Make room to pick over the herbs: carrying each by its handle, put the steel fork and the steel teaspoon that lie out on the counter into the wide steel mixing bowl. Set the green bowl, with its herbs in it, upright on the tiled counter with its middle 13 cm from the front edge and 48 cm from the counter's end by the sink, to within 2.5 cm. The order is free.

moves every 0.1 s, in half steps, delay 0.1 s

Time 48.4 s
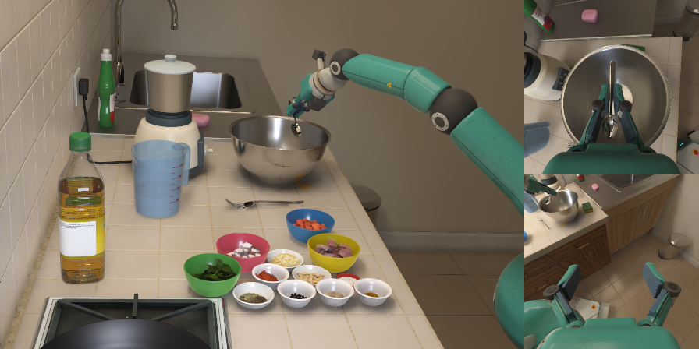C521 R694593692423552536544503590096e746561600 L532623677459567562591530528006e606591589

L496496504500500502500
hold
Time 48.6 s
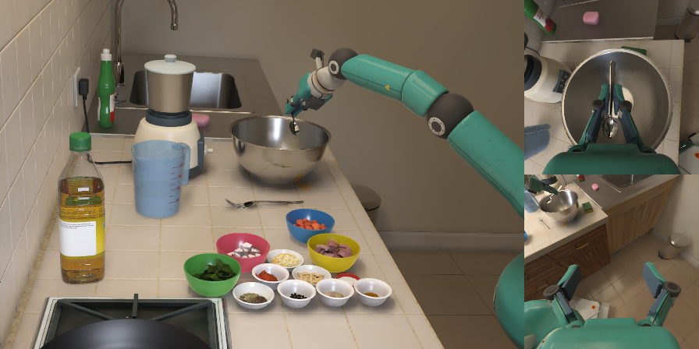C521 R694593692423552536544503590096e746561600 L531623678458567562591531528006e605595592

hold
hold
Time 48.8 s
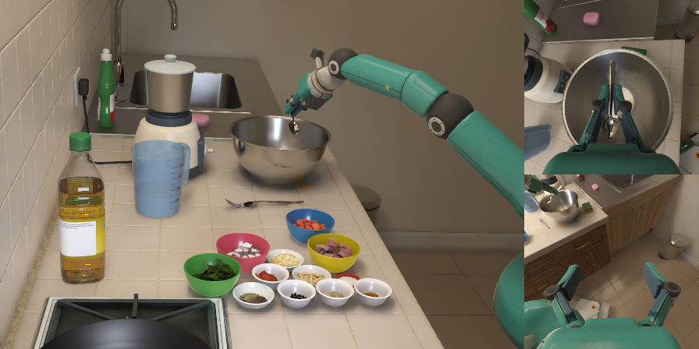C521 R694593692423552536544503590096e746561600 L531623678458567562591531528006e605595592

L500510502
L496526506
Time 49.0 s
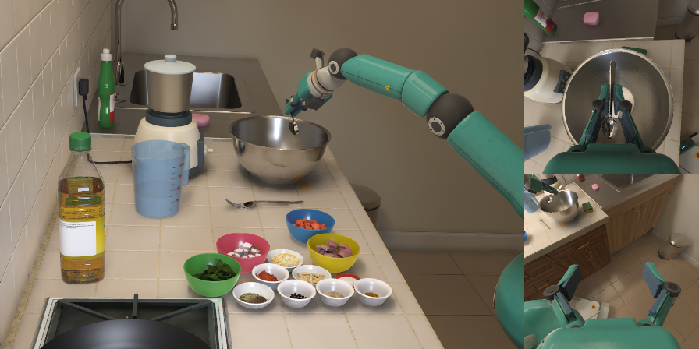C521 R694593692423552536544503590096e746561600 L531624678458567562591531528006e605595592

L493548512
L489564516
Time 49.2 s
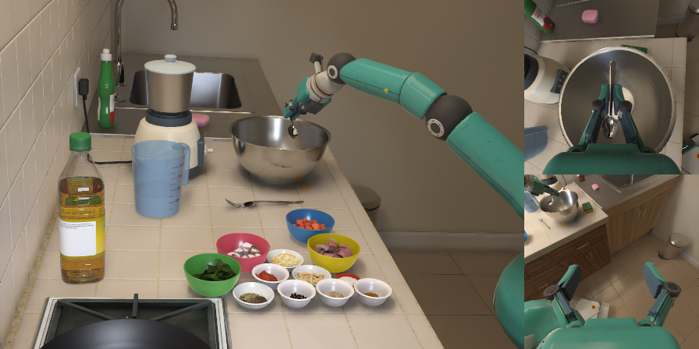C521 R694593692423552536544503590096e746561600 L530629680459567561591531528006e604597593

L487572517
L487576517
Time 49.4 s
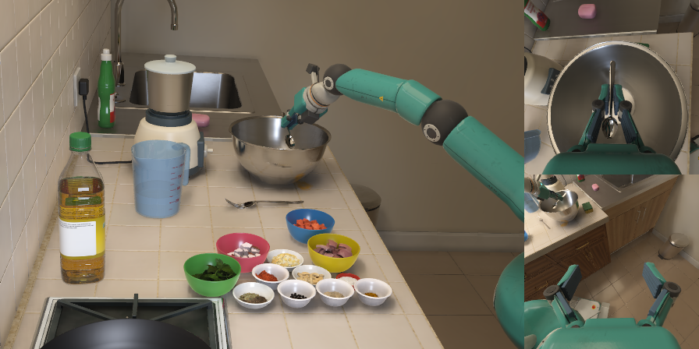C521 R694593692423552536544503590096e746561600 L529635681458567561591531528006e604599593

L489574516
L491572516
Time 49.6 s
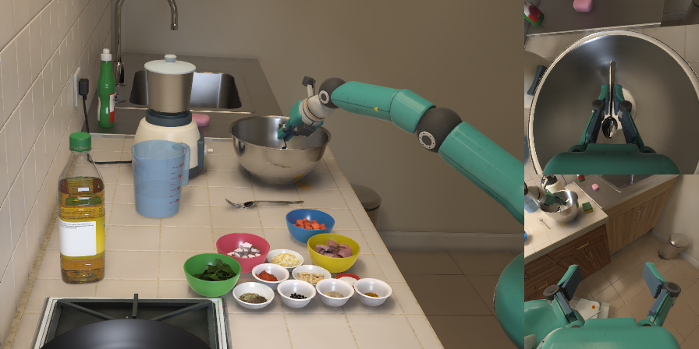C521 R694593692423552536544503590096e746561600 L528646684458567561591531528006e602606596

L491558512
L492544510
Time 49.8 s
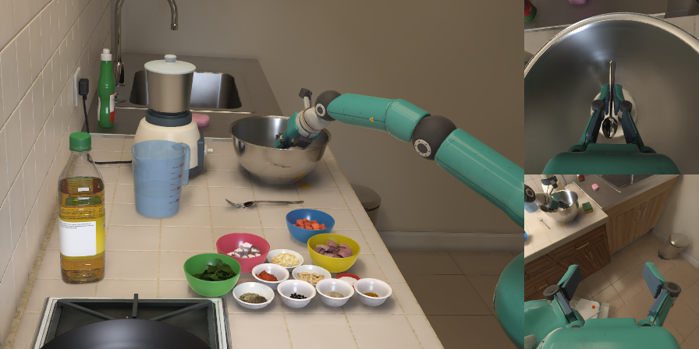C521 R694593692423552536544503590096e746561600 L526653685458567561591531528006e601611598

L496528506500502500500
L498518502500502500516
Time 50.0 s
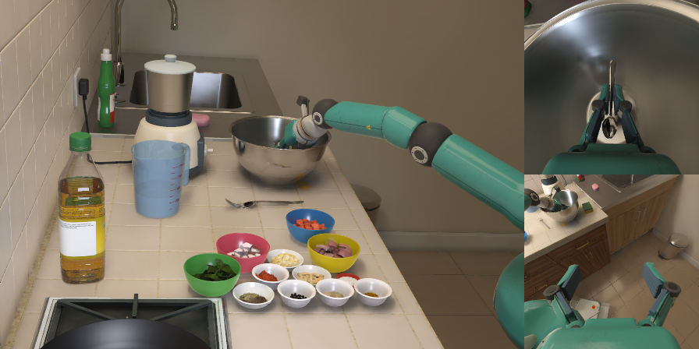C521 R694593692423552536544503590096e746561600 L526656686459567562591531528006e600613598

L498506500
hold
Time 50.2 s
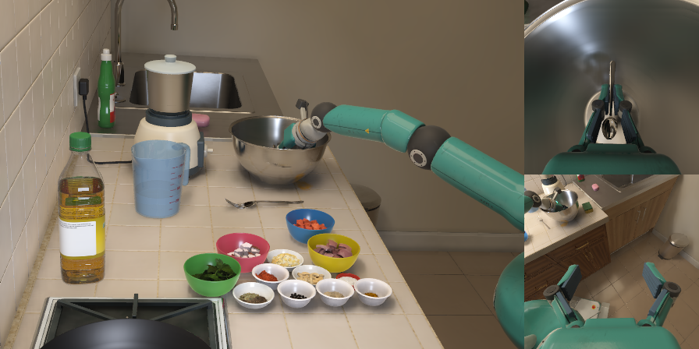C521 R694593692423552536544503590096e746561600 L526658686459567562591531527006e600615599

hold
hold
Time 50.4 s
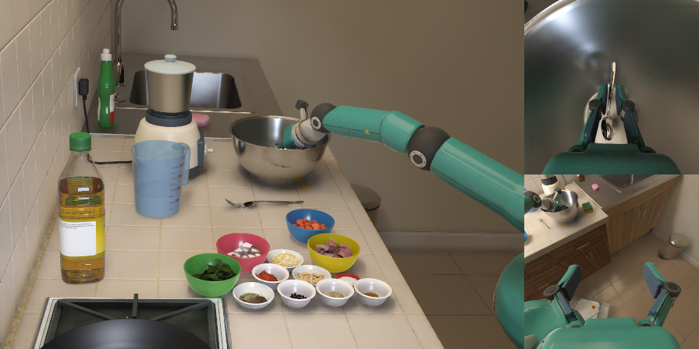C521 R694593692423552536544503590096e746561600 L526658686459567562591531527022e600615599

hold
hold
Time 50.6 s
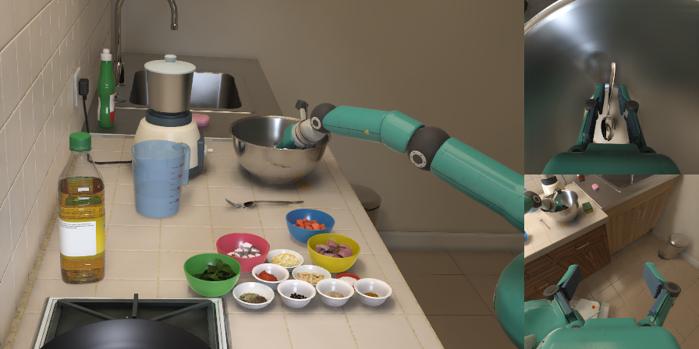C521 R694593692423552536544503590096e746561600 L526658686459567562591531527022e600615599

hold
L502490498
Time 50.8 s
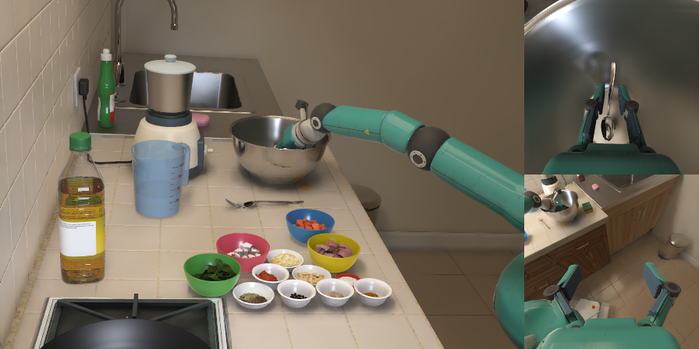C521 R694593692423552536544503590096e746561600 L526658686459567562591531527022e600615599

L504480496
L506468494
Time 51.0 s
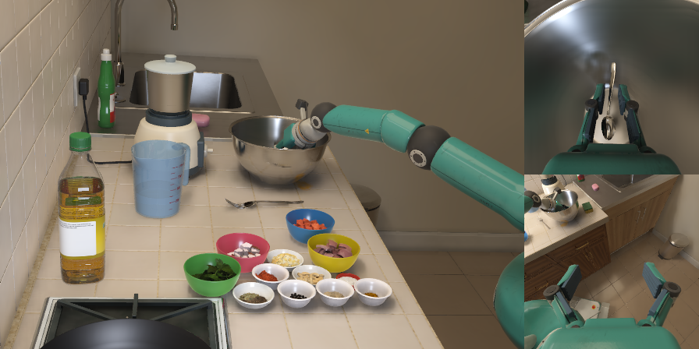C521 R694593692423552536544503590096e746561600 L526657686459567562591531527022e600615599

L506458490
L505454484496504504500
